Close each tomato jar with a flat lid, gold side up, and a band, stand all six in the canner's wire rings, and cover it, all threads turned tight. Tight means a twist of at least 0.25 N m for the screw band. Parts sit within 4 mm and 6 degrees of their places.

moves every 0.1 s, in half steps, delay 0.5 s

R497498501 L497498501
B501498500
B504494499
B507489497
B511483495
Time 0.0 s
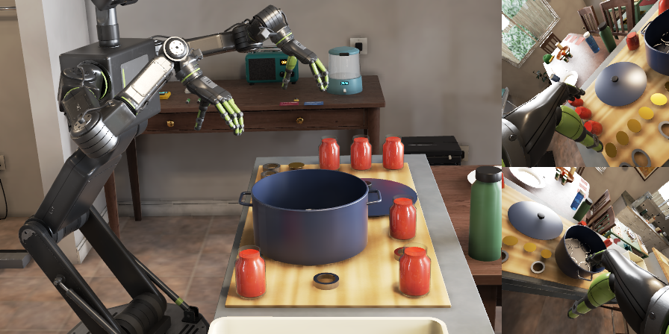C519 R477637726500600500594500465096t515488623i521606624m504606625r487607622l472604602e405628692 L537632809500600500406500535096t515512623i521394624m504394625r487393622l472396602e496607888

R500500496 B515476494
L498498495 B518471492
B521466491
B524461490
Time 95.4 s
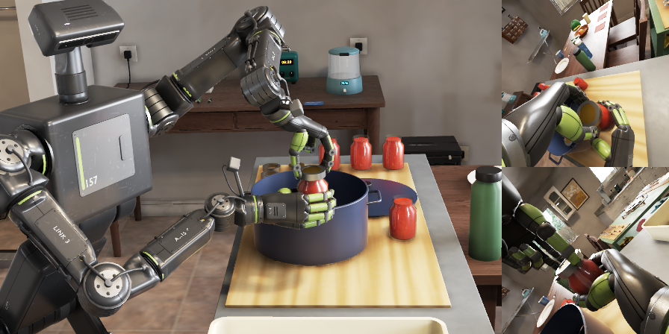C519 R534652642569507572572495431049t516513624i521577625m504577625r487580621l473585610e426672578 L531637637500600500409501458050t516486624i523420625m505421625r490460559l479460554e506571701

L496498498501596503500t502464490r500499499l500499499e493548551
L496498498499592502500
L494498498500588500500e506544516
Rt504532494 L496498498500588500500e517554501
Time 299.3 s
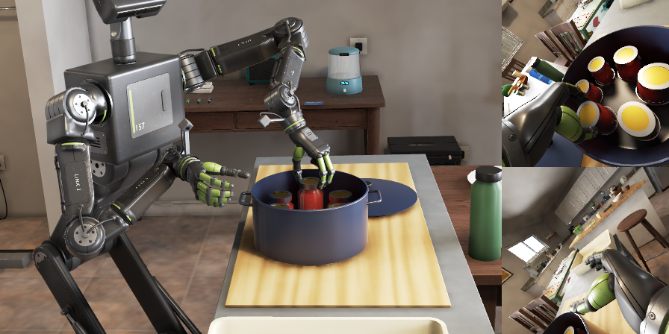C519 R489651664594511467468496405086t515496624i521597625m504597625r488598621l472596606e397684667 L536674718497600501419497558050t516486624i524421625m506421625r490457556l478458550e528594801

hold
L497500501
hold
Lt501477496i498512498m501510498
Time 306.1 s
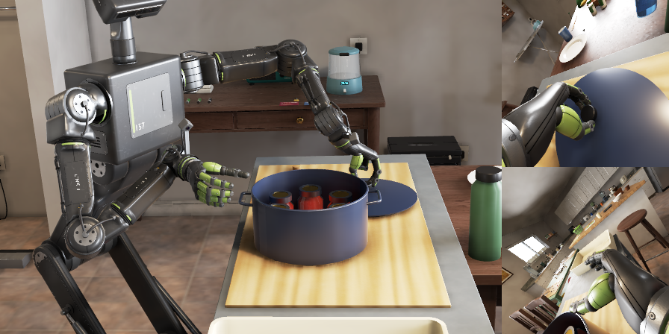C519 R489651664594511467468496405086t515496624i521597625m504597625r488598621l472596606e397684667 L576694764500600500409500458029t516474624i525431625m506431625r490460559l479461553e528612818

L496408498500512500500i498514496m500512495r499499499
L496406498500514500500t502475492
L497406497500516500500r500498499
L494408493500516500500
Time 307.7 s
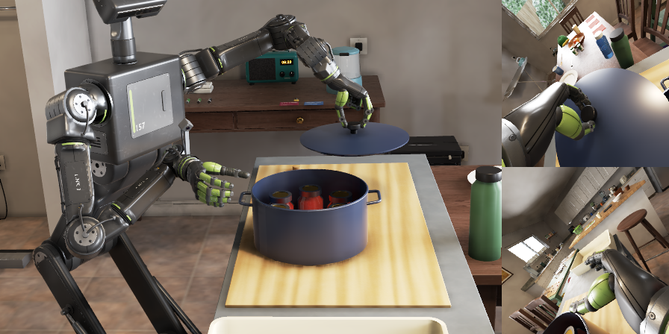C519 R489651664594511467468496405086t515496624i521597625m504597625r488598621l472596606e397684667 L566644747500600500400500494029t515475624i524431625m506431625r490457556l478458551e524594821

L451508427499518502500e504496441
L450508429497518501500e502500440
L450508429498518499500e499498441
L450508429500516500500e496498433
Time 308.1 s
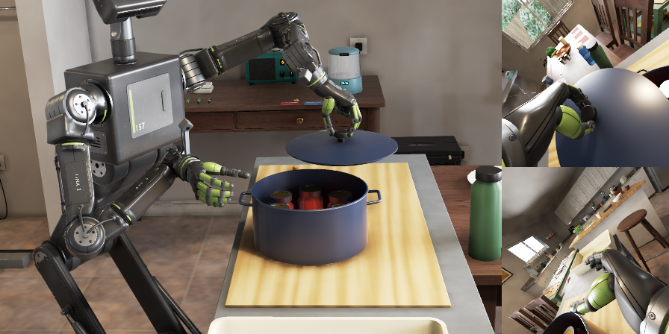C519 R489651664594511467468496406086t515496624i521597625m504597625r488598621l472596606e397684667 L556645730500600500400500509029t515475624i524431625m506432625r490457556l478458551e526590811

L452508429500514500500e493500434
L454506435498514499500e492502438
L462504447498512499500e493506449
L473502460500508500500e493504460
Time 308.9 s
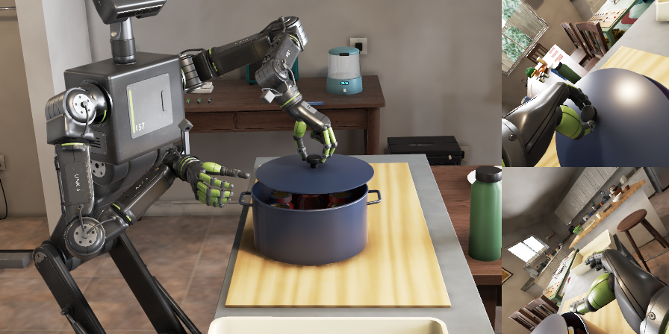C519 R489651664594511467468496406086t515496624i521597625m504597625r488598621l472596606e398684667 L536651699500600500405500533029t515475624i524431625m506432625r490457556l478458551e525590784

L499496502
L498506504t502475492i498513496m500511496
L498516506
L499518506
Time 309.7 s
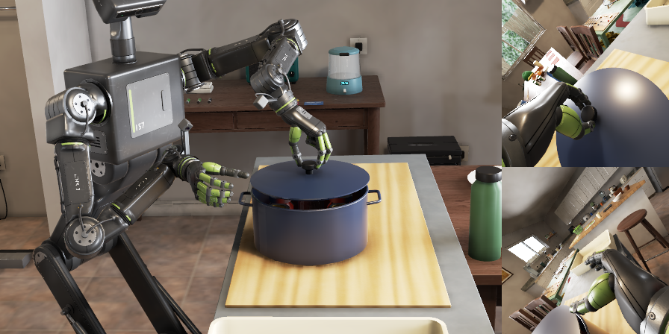C519 R489651664594511467468496405086t515496624i521597625m504597625r488598621l472596606e397683667 L534653696500600500406500535029t515475624i524431625m506431625r490457556l478458551e525591779

L497506501
hold
hold
hold
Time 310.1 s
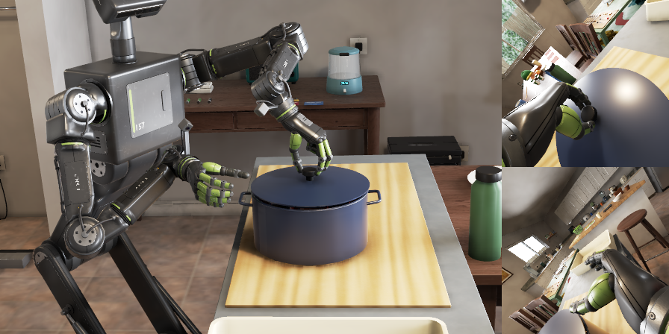C519 R489651664594511467468496405086t515496624i521597625m504597625r488598621l472596606e397683667 L534657696500600500406500535029t515475624i524431625m506431625r490457556l478458551e526593779

hold
hold
L498496504
hold
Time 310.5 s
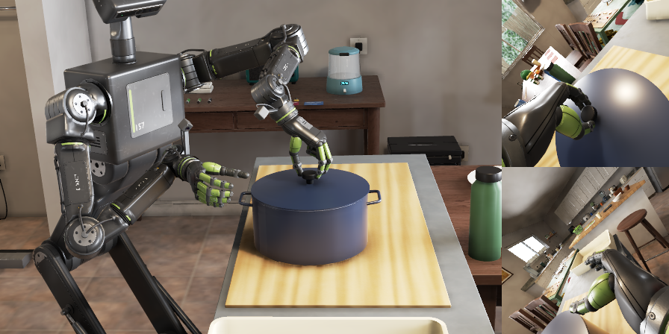C519 R489651664594511467468496405086t515496624i521597625m504597625r488598621l472596606e397683667 L534659696500600500406500535029t515475624i524431625m506431625r490457556l478458551e526594779

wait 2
L499500502t501487497i499507498m500506498
Lt499500500i500501500m500501500
Lt500502500i500498500m500498500
Lt500504500i500496500m500496500
Lt500510500i500489500m500489500r500501502l500501501
Lt500510500i499490500r500504504l501502505
Lt500506500i499495500m500494500r500501505l500501504
Lm500499500r500501503l501502504
L497486501t500499500r500499504l501501504
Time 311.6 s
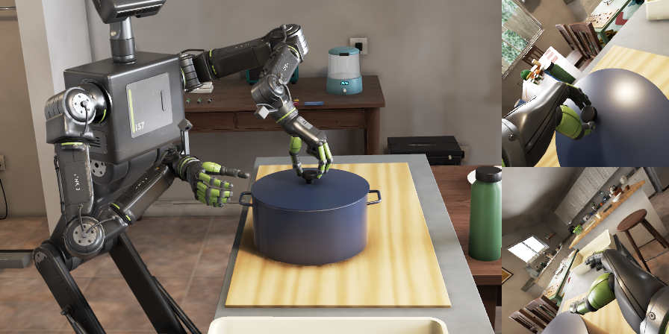C519 R489651664594511467468496405086t515496624i521597625m504597625r488598621l472596606e397683667 L534659696500600500406500535032t515477624i525430625m506430625r490457556l478458551e526594779

L497466501l501501504e494478504
L498444504r500499503
L496432509r500500502
L493428521
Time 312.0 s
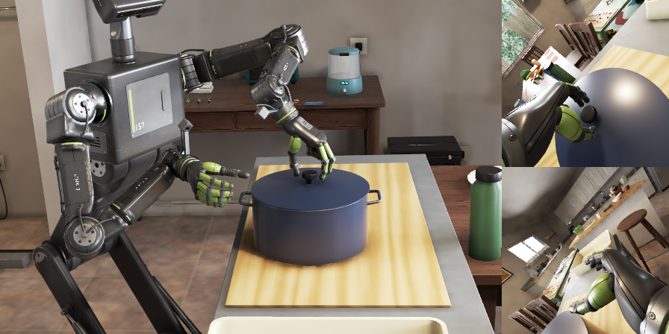C519 R489651664594511467468496405086t515496624i521597625m504597625r488598621l472596606e397683667 L534659696500600500406500535052t515486624i524420625m506420625r490459560l478460554e526594779

L489432532r500501501
L483442545r500501501
L481454555e494472550
L482468558
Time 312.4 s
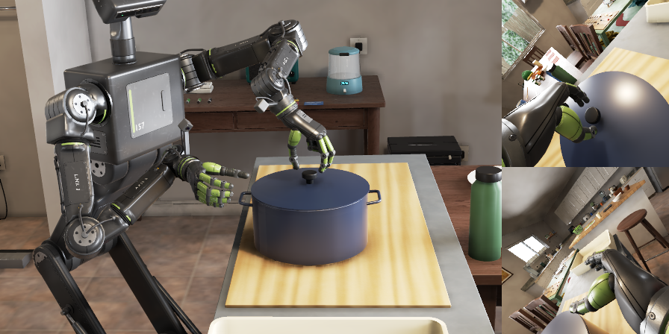C519 R489651664594511467468496405086t515496624i521597625m504597625r488598621l472596606e397683667 L534653697500600500406500535051t515486624i524420625m506420625r490458564l479461559e525591780

L483478549
L489488532
L494494515
hold
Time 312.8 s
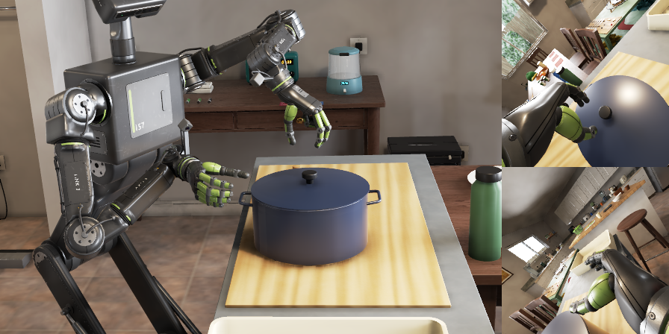C519 R489651664594511467468496405086t515496624i521597625m504597625r488598621l472596606e397683667 L532639703500600500406500535051t515486624i524420625m506420625r490459565l479461559e524585787

hold
hold
hold
hold
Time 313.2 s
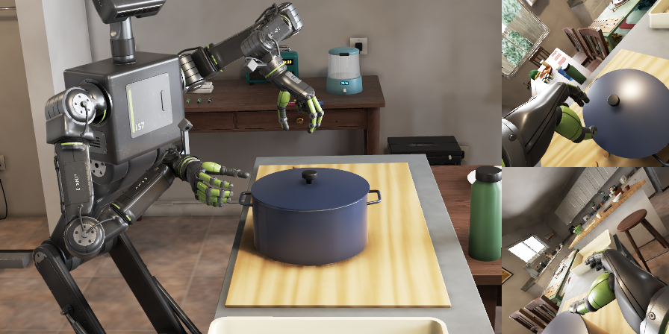C519 R489651664594511467468496405086t515496624i521597625m504597625r488598621l472596606e397683667 L528634713500600499406500535051t515486624i524420625m506420625r490460566l479461559e523582796

hold
hold
hold
hold
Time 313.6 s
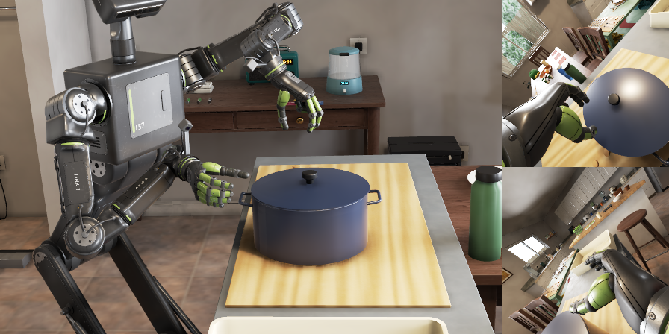C519 R489651664594511467468496405086t515496624i521597625m504597625r488598621l472596606e397683667 L528634713500600500406500535051t515486624i524420625m506420625r490460566l479461559e523582797

hold
hold
hold
hold
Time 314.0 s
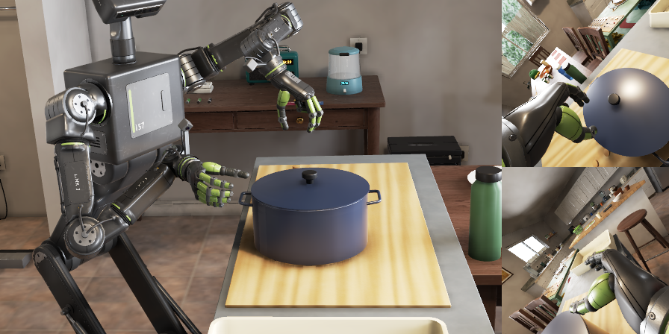C519 R489651664594511467468496405086t515496624i521597625m504597625r488598621l472596606e397683667 L528634713500600500406500535051t515486624i524420625m506420625r490460566l479461559e523582797

hold
hold
hold
hold
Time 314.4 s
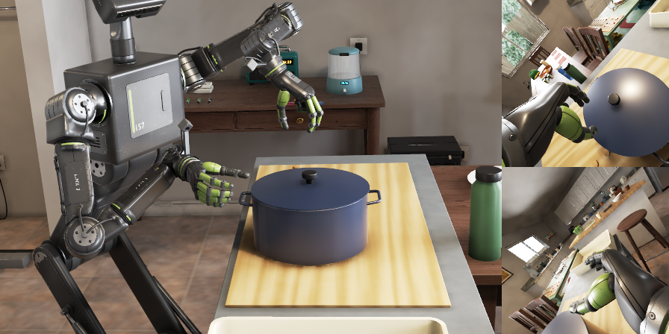C519 R489651664594511467468496405086t515496624i521597625m504597625r488598621l472596606e397683667 L528634713500600500406500535051t515486624i524420625m506420625r490460566l479461559e523582797

done
